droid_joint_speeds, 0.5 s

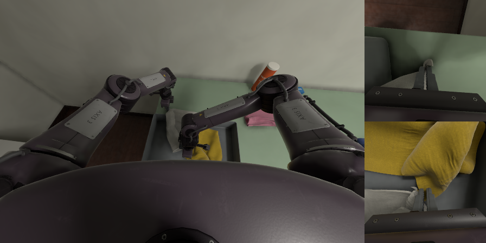R joints 75 13 -121 104 -59 -23 97, 297 -29 26, 0 0 -100, -99 13 0, 6. L joints 75 -5 -131 28 -58 26 38, 593 100 26, -5 1 -100, 99 -12 -5, 5. Torso joints 814. Base. Head 0 62. Camera 121 0 725, 47 0 -88, 0 -100 0

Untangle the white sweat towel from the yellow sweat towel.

[0.01, 0.09, -0.03, 0.08, 0.03, -0.04, -0.03, 0.93, 0.00, 0.00, 0.00, 0.00, 0.00, 0.00, 0.00, 1.00, 0.000, 0.000, 0.000, 0.000, 0.00, 0.00]
